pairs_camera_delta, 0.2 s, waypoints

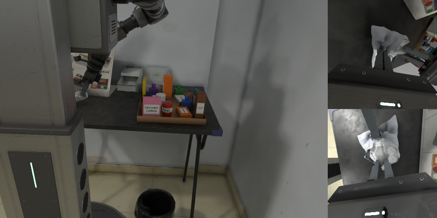R -380 -81 1116, -47 82 32, -10 -41 91, 11. L -468 -67 1110, 57 73 39, 82 -55 -16, 2. Base. Camera 1193, 6 -91 -41

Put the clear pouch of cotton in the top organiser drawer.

R: position x=+8 y=-15 z=-5 rotation rx=+0.0 ry=+0.0 rz=-0.2 grip=-3 | L: position x=-1 y=+1 z=+0 rotation rx=-0.4 ry=+0.0 rz=+0.3 grip=+4 | base forward=+0 left=+0 turn_left=+0.0
